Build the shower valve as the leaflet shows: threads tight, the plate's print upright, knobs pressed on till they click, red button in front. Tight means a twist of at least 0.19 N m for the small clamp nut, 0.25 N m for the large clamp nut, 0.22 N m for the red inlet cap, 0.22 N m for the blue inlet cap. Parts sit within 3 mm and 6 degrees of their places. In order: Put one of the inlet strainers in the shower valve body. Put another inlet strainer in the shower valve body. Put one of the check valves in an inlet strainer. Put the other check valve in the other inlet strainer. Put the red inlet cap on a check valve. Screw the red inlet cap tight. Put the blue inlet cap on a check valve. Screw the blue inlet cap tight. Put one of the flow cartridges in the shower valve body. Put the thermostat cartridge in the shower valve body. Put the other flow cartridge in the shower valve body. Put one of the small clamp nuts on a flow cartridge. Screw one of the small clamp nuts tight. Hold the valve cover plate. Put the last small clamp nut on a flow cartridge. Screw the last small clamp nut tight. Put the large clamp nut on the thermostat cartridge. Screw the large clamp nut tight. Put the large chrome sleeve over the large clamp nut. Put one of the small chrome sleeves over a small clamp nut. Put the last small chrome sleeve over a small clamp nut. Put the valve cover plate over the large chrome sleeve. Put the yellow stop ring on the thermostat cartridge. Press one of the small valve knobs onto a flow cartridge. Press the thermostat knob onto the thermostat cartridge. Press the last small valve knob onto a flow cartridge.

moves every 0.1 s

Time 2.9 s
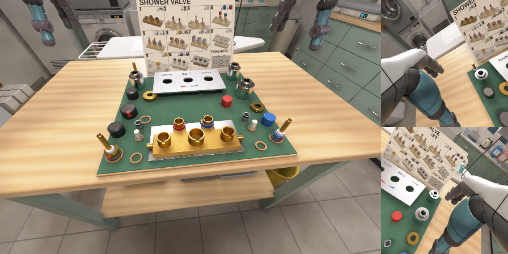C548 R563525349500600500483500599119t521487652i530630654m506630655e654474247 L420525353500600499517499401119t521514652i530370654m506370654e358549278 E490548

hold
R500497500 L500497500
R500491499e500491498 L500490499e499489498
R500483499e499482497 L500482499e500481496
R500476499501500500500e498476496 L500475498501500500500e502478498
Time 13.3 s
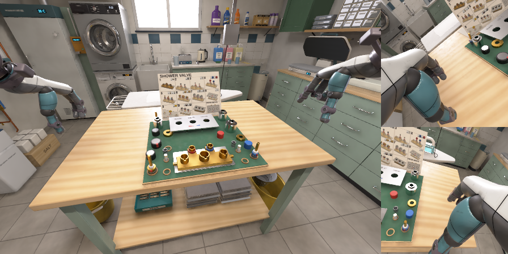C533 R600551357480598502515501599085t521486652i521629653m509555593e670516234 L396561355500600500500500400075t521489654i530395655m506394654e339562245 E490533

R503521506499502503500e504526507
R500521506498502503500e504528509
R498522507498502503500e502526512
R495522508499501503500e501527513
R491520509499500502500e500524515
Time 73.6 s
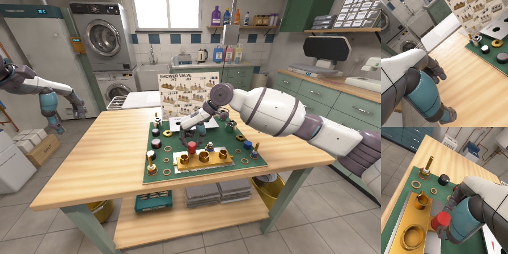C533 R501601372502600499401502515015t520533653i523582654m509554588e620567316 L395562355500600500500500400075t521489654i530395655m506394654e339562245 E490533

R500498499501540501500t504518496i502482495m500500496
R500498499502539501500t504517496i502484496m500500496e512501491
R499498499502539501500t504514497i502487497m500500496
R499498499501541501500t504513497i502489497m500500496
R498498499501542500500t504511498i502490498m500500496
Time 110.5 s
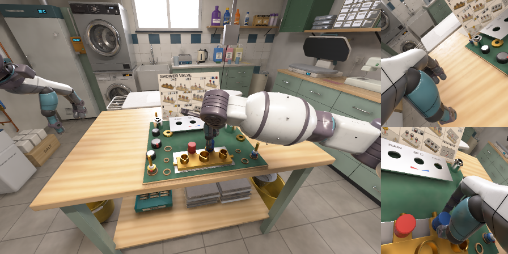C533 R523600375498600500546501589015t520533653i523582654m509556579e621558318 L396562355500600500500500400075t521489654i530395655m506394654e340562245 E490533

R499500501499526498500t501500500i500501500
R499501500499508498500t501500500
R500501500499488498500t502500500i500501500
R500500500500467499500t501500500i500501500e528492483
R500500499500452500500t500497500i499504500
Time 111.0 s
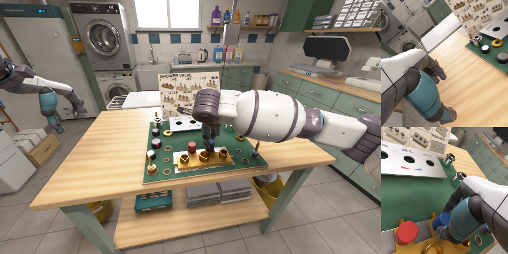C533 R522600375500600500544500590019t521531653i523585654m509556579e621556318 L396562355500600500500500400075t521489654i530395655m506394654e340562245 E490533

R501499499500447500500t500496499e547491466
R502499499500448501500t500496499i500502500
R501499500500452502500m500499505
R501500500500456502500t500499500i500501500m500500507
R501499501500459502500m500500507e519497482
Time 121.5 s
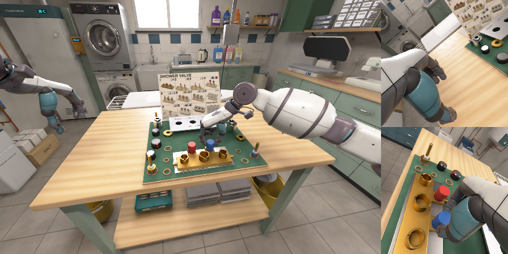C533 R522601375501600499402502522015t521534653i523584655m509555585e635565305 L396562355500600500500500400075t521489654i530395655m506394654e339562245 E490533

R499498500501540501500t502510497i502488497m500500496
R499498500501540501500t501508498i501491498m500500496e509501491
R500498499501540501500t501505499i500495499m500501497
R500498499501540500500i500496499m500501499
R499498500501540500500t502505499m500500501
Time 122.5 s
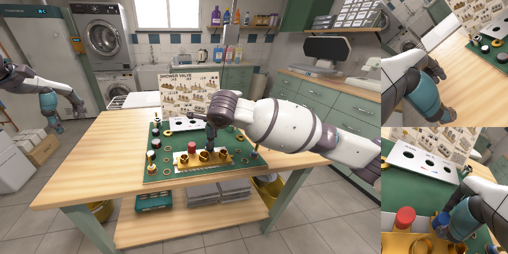C533 R523601375498600499530501595016t521532653i523583655m509555583e623570314 L396562355500600500500500400075t521489654i530395655m506394654e339562245 E490533

R498499500500536497500t500501500i499500500e465486527
R498499500500525498500t501499500i500501500m500500501e479465521
R499499500499511498500t501499500i500501500e492464512
R500499500499496498500t501499500i500501500e504476502
R501500500500477499500t500499500i500501500
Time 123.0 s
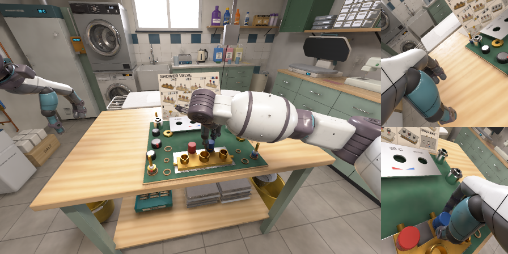C533 R522601375500600500561500579019t521531653i523585655m509555583e616558322 L396562355500600500500500400075t521489654i530395655m506394654e340562245 E490533

R501500500500460500500t500495500i499504500
R501499499500451501500i499505500m500500503
R501499499500448501500i499503500m500500507
R501498499500450502500t500499500m500500507
R501499500500454502500m500500503
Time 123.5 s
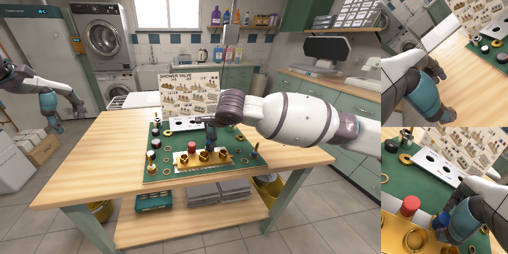C533 R522601375502600499480501598026t521526653i522590655m509555588e634556308 L396562355500600500500500400075t521489654i530395655m506394654e339562245 E490533

R501500500500458502500m500500503e521495480
R501500501500461502500
R501499501500462502500
R500499500500463502500m500500502
R500500501499464502500
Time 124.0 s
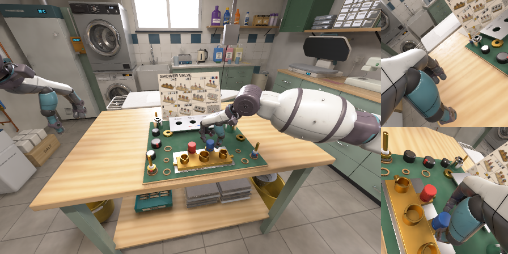C533 R522600375502600500419501558025t521526653i522590655m509555591e640555302 L396562355500600500500500400075t521489654i530395655m506394654e339562245 E490533

R500501501499464501500
R500500501499463501500
R500500501499459500500e476523518
R500501501499455500500t500502500i500497500e465536523
R499502500499457500500t500505500i501494500
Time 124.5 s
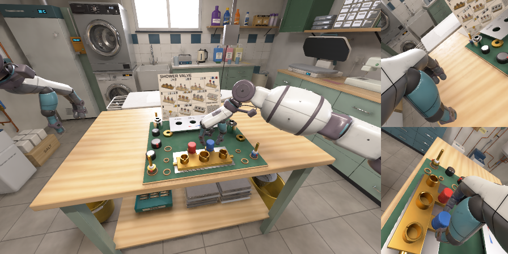C533 R522600375500600501401500487025t521526654i522589655m509555592e630565309 L396562355500600500500500400075t521489654i530395655m506394654e339562245 E490533

R499501500499463500500t500506500i501493500
R499499500499476499500t500505500
R500499499499490499500t500501499i500496499
Rt501504499i501493498m500500499
Rt501508498i501490498m500499496
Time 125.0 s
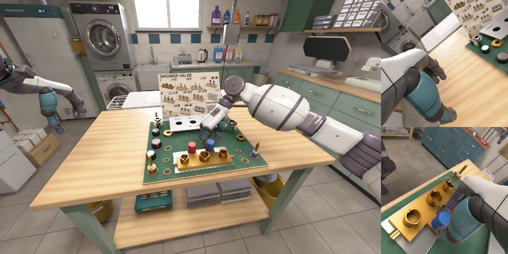C533 R522601375499600500412500452017t521531653i523584655m509555592e621568316 L396562355500600500500500400075t521489654i530395655m506394654e340562245 E490533

Rt501511498i502487497
R500500500500515499500t501513497i502485496m500500496
R500500500500535499500t501511497i502486496m500500496
R501499500500544500500t501512497i502487497m500500496
R502499500501545501500m500500496e533492474
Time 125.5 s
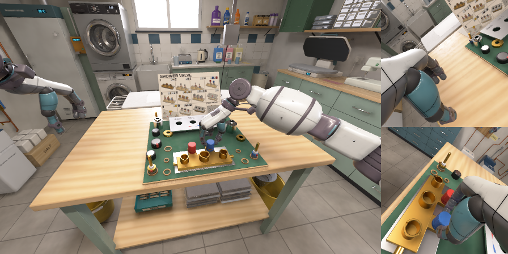C533 R522601375502600499400502492015t521533653i523583655m509554586e629568310 L396562355500600500500500400075t521489654i530395655m506394654e339562245 E490533

R501499500501544502500m500500496
R500498499501541502500m500500496
R500498499501539501500t501511498m500500496
R500498500501539501500
R500498499501539501500t502510498i501488497m500501498
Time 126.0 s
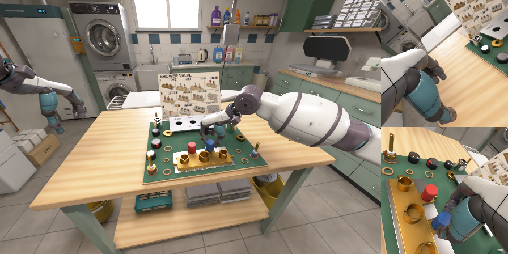C533 R522601375500600499423501564015t521532653i523582655m509554580e639564301 L396562355500600500500500400075t521489654i530395655m506394654e339562245 E490533

R500498499501541500500t502509499i501490498m500502499
R500498499501543499500t502508499i501491498
R499499500501545499500t502507499i501492498
R499499500501547499500t502505499i501493499
R499499500500548499500t501504499i500494499m500499501e463509529
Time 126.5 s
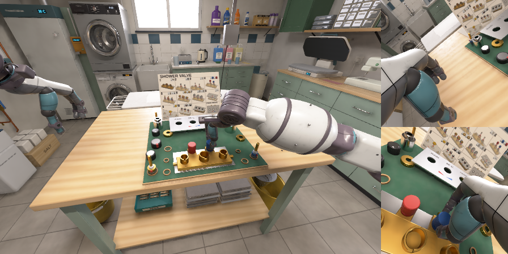C533 R522601375499600499495501600017t521532653i523583655m509556579e631568308 L396562355500600500500500400075t521489654i530395655m506394654e339562245 E490533

R498499500500549499500t501504499i500495499m500499502e458504532
R498499500500546498500t500502499i500497499e460489532
R498499500500538498500t500501500i500499500m500501499e468477527
R499499500500525498500t501500500i500501500e479472519
R500499500500508498500i500501500
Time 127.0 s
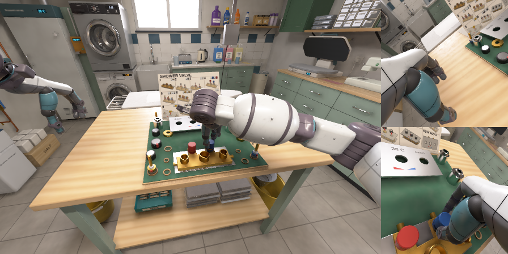C533 R522601375499600500563501578019t520531653i523584655m509556579e615562321 L396562355500600500500500400075t521489654i530395655m506394654e340562245 E490533

R500500500500489498500t501500500i500501500
R500500499500467499500t501499500i500501500e529489483
R500500499500452500500t501496500i500504500
R501499499500447501500t500494500i499506500m500499506
R501499499500448501500t500496500i499504500m500500507e543494466
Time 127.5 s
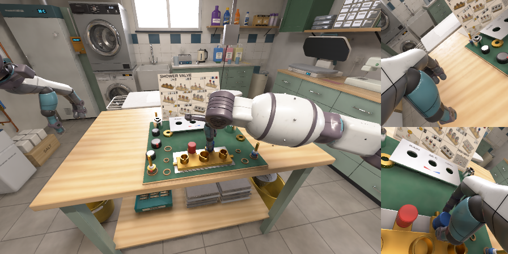C533 R522601375502600499507501600024t522527653i522588655m509556580e629557312 L396562355500600500500500400075t521489654i530395655m506394654e339562245 E490533

R501499500500452502500t500499500m500500507
R501499500500456502500m500500507
R501499500500459502500m500498505
R501499500500462502500m500499505e511497489
R501500501500463502500
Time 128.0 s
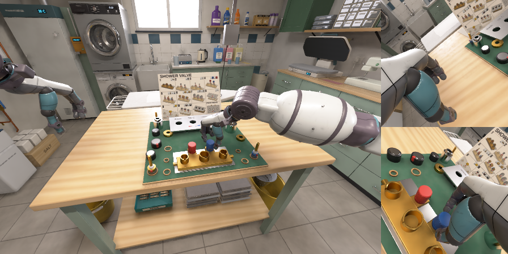C533 R522601375502600500432501573025t521526653i522590655m509554590e640555302 L396562355500600500500500400075t521489654i530395655m506394654e339562245 E490533

R500500501499464502500m500500502
R500500501499464502500
R500501501499464501500
R500501501499461500500e479518517
R500500501499456500500e468534522
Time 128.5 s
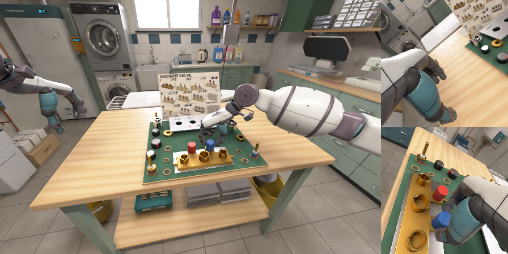C533 R522601375501600501401501512025t521526653i522590655m509554592e636559306 L396562355500600500500500400075t521489654i530395655m506394654e339562245 E490533

R499501500499455500500t500503500i501495500e463531525
R499502500499460500500t500505500i501492500
R499500500499471499500t500505500
R499499500499486499500t500505500i500497500
R500499500499499499500t500501500i501495499
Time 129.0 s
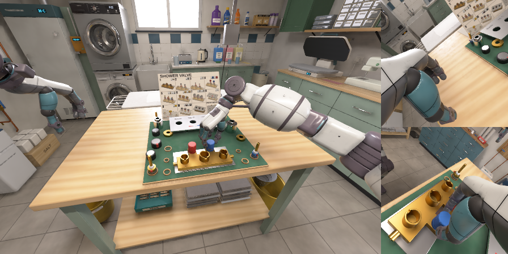C533 R522601375499600500412500453018t522531653i523584656m509554592e622568315 L396562355500600500500500400075t521489654i530395655m506394654e340562245 E490533

R501500500499506499500t500503499i501492498m500500499
R501500500500515500500t501507498i502489497m500499496
R501500500500531500500t501506499i501490498
R501499500500543500500t501507499m500500496
R501498499501545501500t501509498i501489497m500500496e532490475
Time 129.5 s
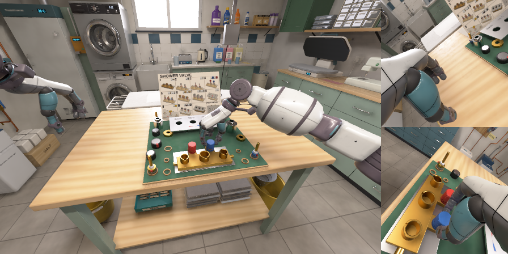C533 R522601375501600499400501494016t521532653i523583655m509553588e630567309 L396562355500600500500500400075t521489654i530395655m506394654e340562245 E490533

R501498499501543501500m500500496
R501498500501541501500t501506499i501491498m500500496
R500498500501540501500m500500496
R500498499501539501500t501507499i501490498m500500496
R500498499501540501500m500500497
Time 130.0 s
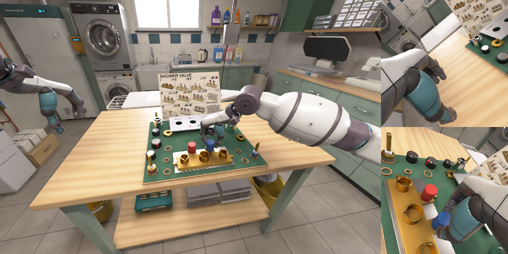C533 R522601375501600498425502566016t521532653i523583655m509554582e639564301 L396562355500600500500500400075t521489654i530395655m506394654e340562245 E490533

R500498499501541500500t502506499i501491498m500501497
R500498499501541500500t502505499i501492498
R499498499501544500500t502504499i501493498m500502499
R499498499501548499500t501503499i501494499
R499498500501551499500t501504499i501493499m500500501
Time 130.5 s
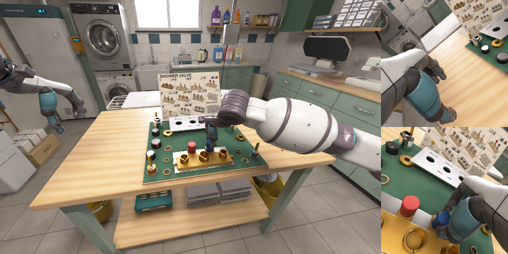C533 R522601375499600499497501600017t522531653i523583655m509556579e631568308 L396562355500600500500500400075t521489654i530395655m506394654e339562245 E490533

R498499500500553499500t501505499m500500501e451509534
R498499500500546498500t500503499i500497499e456499531
R498499499500533497500t501500500i500501500m500500499e469480525
R498499499500520498500t501500500m500500499e484464518
R499498500500506498500t501499500i500501500e496468509
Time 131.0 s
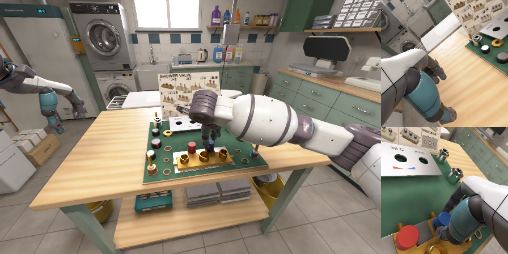C533 R522601375499600500563500578019t521530653i523584655m509555579e615562321 L396562355500600500500500400075t521489654i530395655m506394654e340562245 E490533

R500499500500491499500i500501499e509480498
R501499500499472500500t501498500i500502499
R501499500500457500500t500495500i499506499m500500502
R501499499500450501500t500497500i499505500m500499507
R501499498500448501500t500498500m500498509
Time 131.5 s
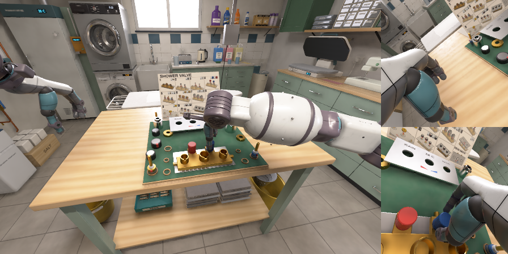C533 R522601375502600499513501599025t521527653i522589654m509555582e628556313 L396562355500600500500500400075t521489654i530395655m506394654e339562245 E490533

R501499499501451502500m499499509
R500499500500455502500i500499500m499500507
R501500501500458502500i500499500e520496481
R501500501500461502500
R501499501500463502500m500501501
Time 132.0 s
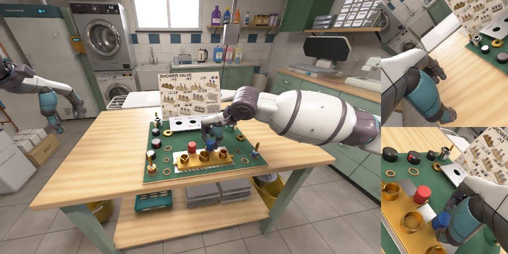C533 R522601375502600500435502576025t521526653i522590654m508554592e640555302 L396562355500600500500500400075t521489654i530395655m506394654e339562245 E490533

R500499500500463502500
R500500501499464502500
R500501501499464501500m500500501
R500500501499462500500
R500500501499458500500e472528520
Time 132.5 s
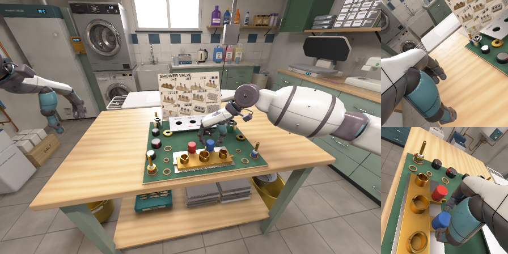C533 R522601375501600500401501516025t521526653i522590654m508554593e636558305 L396561355500600500500500400075t521489654i530395655m506394654e339562245 E490533

R500501500499455500500t500501500i500499500e463537524
R500503500499458500500t500504500i500496500
R499500500499466500500
R499499500499481499500t500504500i501496500
R499499500499493499500t500503500i501496500
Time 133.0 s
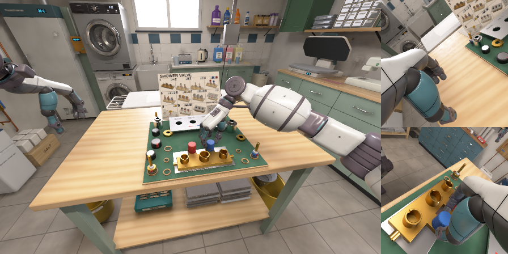C533 R522601375499600500412500453019t522530653i522586655m508554593e622568315 L396562355500600500500500400075t521489654i530395655m506394654e340562245 E490533

Rt500503500i501496500
Rt500499500i500499500
Rt501507498i501492498m500500498
Rt501517496i502483496m500499496
R501500500500504500500t502523494i503478493
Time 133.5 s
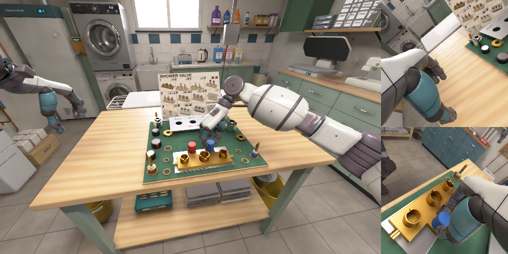C533 R522601375500600500412500453015t522533652i523583654m508554590e621568316 L396562355500600500500500400075t521489654i530395655m506394654e340562245 E490533

R501500500500521500500i503478493m500500496
R501500500500538500500t502522494m500500496e531496477
R501499500501545500500t502521494i503480494m500500496
R501499500501545501500t502519495i503481495m500500496
R500499500501543501500t502518495i502482495m500500496
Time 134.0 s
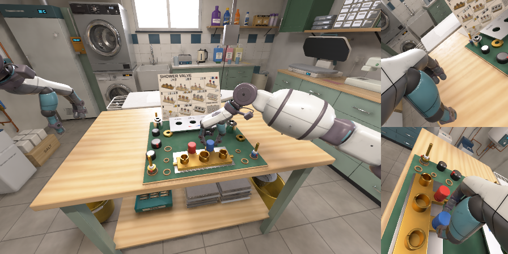C533 R522601375501600499402501522014t521534653i524583654m508554584e634566306 L395562355500600500500500400075t521489654i530395655m506394654e339562245 E490533

R500499499501540501500t502517496m500500496e519491484
R500498499501539501500t502516496i502483496m500500496
R500498500501539501500i502484496m500501497e505503494
R500498500501539501500t502515496i502485496
R500499499501541500500t502514497i502487497m500502499
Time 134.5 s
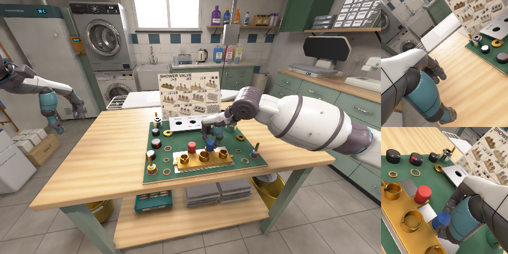C533 R522601375500600499444501583015t521533653i523583654m508555579e639566301 L396562355500600500500500400075t521489654i530395655m506394654e339562245 E490533

R499498500501543499500t502512497e485503514
R499498500501545499500i502488497
R499499500500547499500t502511497
R499499500500549499500t501511498i501489498e460508531
R498499500500549498500t501510498i501490498e458499533
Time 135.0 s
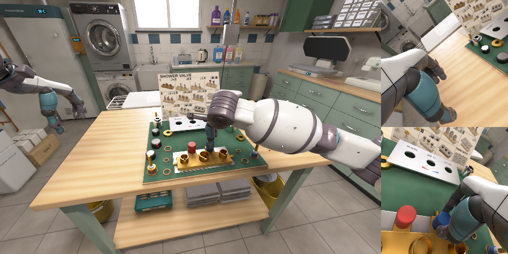C533 R522601375498600499528501596016t521533653i523583655m508556579e626569312 L396562355500600500500500400075t521489654i530395655m506394654e339562245 E490533

R498499500500544498500t501505499i501495499e461484531
R498499500499535498500t501500500i501500500e470473526
R499499500499520498500i500501500e481474517
R499500500500503498500t502500500i500501500
R500500500500481498500t501499500i500501500
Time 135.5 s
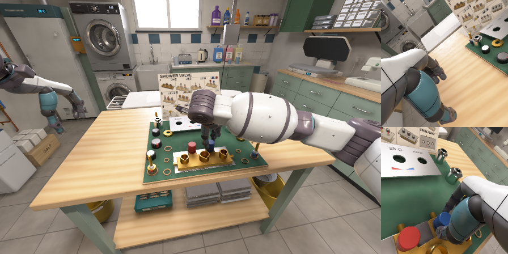C533 R522601375500600500560500580019t521531653i523585655m508556579e615560321 L396562355500600500500500400075t521489654i530395655m506394654e340562245 E490533

R501500500499460499500t501498500i500501500e534490479
R501499499500450500500t500495500i499504500
R502499499500447501500t500496500e547492465
R501499499500449501500m500500501
R500499500500454502500m500499506
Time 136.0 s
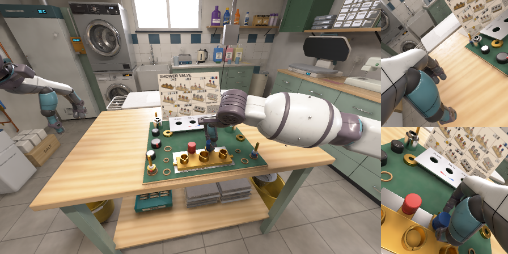C533 R522601375502600499474501597025t521527653i522589655m508556579e634556308 L395562355500600500500500400075t521489654i530395655m506394654e339562245 E490533

R500500500500457502500m500500507e524495478
R501500501500460502500m500500507
R501499501500462502500m500500507
R501500500499463502500m500500503
R501500501499464502500m500500503
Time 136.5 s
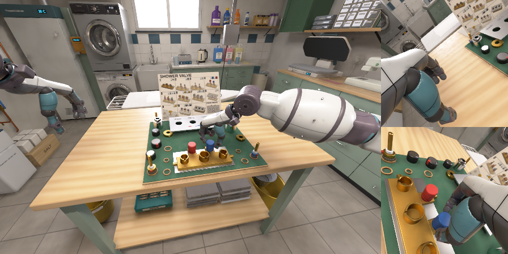C533 R522601375501600500416501554025t521527653i522589655m509555589e640555302 L396562355500600500500500400075t521489654i530395655m506394654e339562245 E490533

R500501501499464501500m500500502
R500501501499463501500
R500500501499460501500m500500502e478520517
R500501500499456500500e467534522
R499502500499457500500t500503500i500495500m500499502
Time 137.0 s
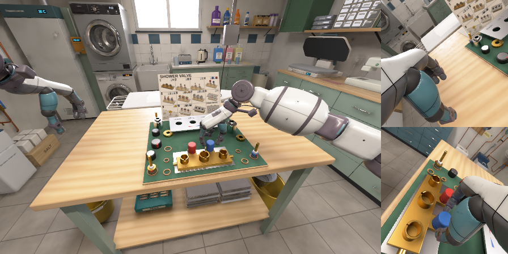C533 R522601375500600501402500482025t521527653i522589655m509555592e631565309 L396562355500600500500500400075t521489654i530395655m506394654e339562245 E490533

R499502500499463500500t500507500i501492500
R499499500499474499500t500510500i501494500
Rt500499500i500498499
R500499500499500499500t500504499i501492498m500500498
R501500500500506500500t501514496i502483495m500500496
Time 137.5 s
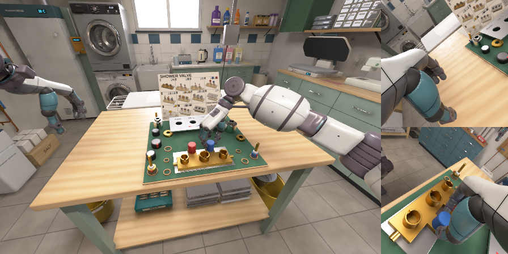C533 R522601375500600500410500456016t521532653i523584655m509554592e622568315 L396562355500600500500500400075t521489654i530395655m506394654e340562245 E490533

R501500500500515500500t502524493i504475492
R501499500500528499500t503522494m500500496
R501499500500534500500t503523493i504475492m500500496
R501498500501531501500m500500496
R501498500501528501500m500500496
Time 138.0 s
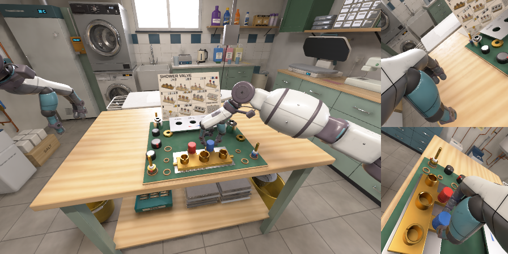C533 R522602375501600499400501505014t521534652i523582654m509554586e631567308 L396562355500600500500500400075t521489654i530395655m506394654e339562245 E490533

R500498500500527501500m500500496e518493486
R500498500501527501500
R500498500501527501500m500500496
R500498499501526501500
R500498499501526500500
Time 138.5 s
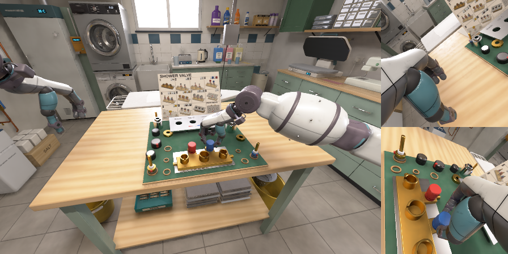C533 R522601375500600499415500552014t520533652i523582654m509554580e639564302 L396562355500600500500500400075t521489654i530395655m506394654e339562245 E490533

R500498500500526500500m500501498
R500497500500526500500e502495499
R500497500501527500500
R500498500501527500500
R500498499501526500500
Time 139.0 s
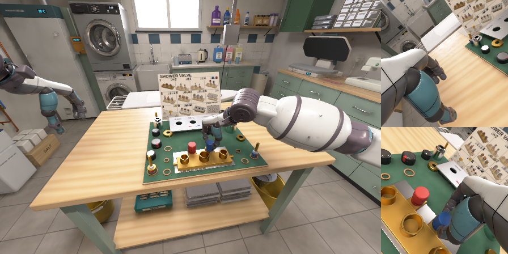C533 R522602375500600499451500587015t519533652i523582654m509555579e639564302 L396562355500600500500500400075t521489654i530395655m506394654e339562245 E490533

R500497500500526499500
R500498500500527499500t507523494i504476493e487501513
R500498500500527500500
R500497500500527499500
R500498499500527499500
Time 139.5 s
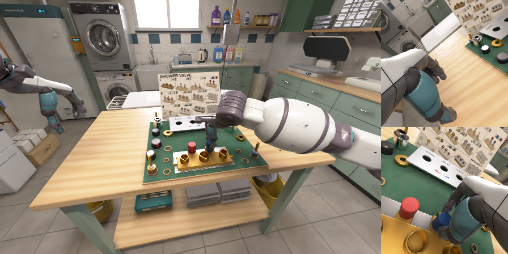C533 R522601375499600499498500600015t517532653i525581655m509555579e632566308 L396562355500600500500500400075t521489654i530395655m506394654e339562245 E490533

R499498499500523499500t510525493e480501516
R500498499500516499500
R500500499500497500500
Rt513525493
R501499499
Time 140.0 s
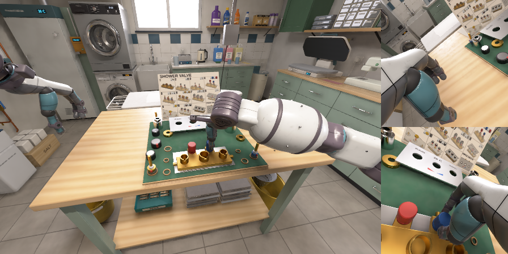C533 R522602375499600500508500600015t518532653i525581655m509555579e629567310 L395562355500600500500500400075t521489654i530395655m506394654e339562245 E490533

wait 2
Rt509519496i501483495
Rt503506499i500494499
Rt500499500i500501500
hold
Rt501499500
